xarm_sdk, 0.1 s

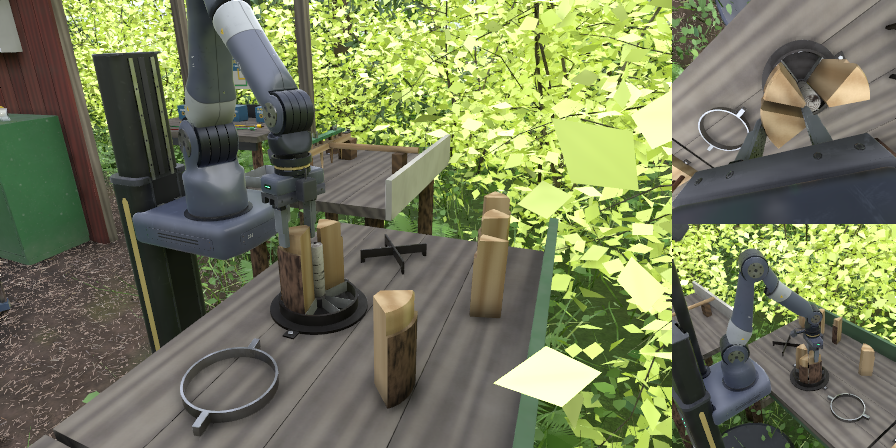R 375 -138 172, 0 -1 -100, 30 95 -1, 51. Base. Camera 808 -783 497, -44 82 -37, 89 46 -4
arm.set_servo_cartesian([375.3, -137.8, 172.1, -179.3, 0.3, 162.5])
arm.set_gripper_position(396)
base.move(0.0, 0.0, 0.0)

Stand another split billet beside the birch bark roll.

arm.set_servo_cartesian([374.4, -137.7, 166.8, -179.3, 0.3, 162.6])
arm.set_gripper_position(310)
base.move(0.1, 0.0, 0.0)
